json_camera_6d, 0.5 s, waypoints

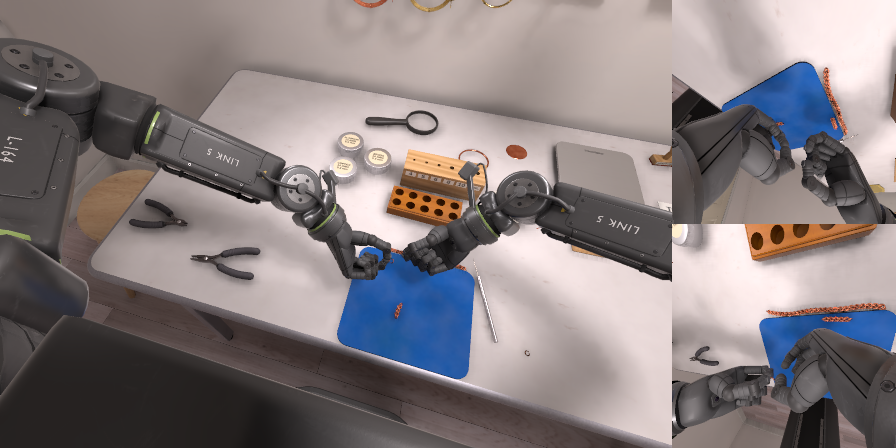R 112 54 551, -93 35 -8, 8 40 91, 2, tips 14 28 91, 15 50 92, 5 37 62, -8 33 56, -18 33 50. L 92 61 548, 97 23 0, 19 -80 -57, 0, tips 14 -34 91, 16 -43 92, 5 -37 57, -8 -35 51, -18 -34 46. Camera 1324, 0 -54 -84
{"right": {"position": [0.112, 0.054, 0.551], "rotation": [-0.349, -0.846, 0.404, 0.075, 0.404, 0.912], "gripper": 0.002, "thumb": [0.014, 0.028, 0.091], "index": [0.015, 0.050, 0.092], "middle": [0.005, 0.037, 0.062], "ring": [-0.008, 0.033, 0.056], "little": [-0.018, 0.033, 0.050]}, "left": {"position": [0.092, 0.061, 0.548], "rotation": [0.130, -0.550, 0.825, 0.189, -0.803, -0.565], "gripper": 0.000, "thumb": [0.014, -0.034, 0.091], "index": [0.016, -0.043, 0.092], "middle": [0.005, -0.037, 0.057], "ring": [-0.008, -0.035, 0.051], "little": [-0.018, -0.034, 0.046]}}

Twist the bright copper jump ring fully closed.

{"right": {"position": [0.104, 0.056, 0.551], "rotation": [-0.401, -0.848, 0.346, 0.065, 0.351, 0.934], "gripper": 0.002, "thumb": [0.015, 0.028, 0.091], "index": [0.015, 0.050, 0.092], "middle": [0.005, 0.037, 0.062], "ring": [-0.009, 0.034, 0.055], "little": [-0.018, 0.033, 0.050]}, "left": {"position": [0.092, 0.060, 0.548], "rotation": [0.253, -0.628, 0.736, 0.161, -0.723, -0.672], "gripper": 0.000, "thumb": [0.015, -0.036, 0.089], "index": [0.017, -0.041, 0.090], "middle": [0.005, -0.037, 0.058], "ring": [-0.008, -0.035, 0.051], "little": [-0.018, -0.034, 0.046]}}
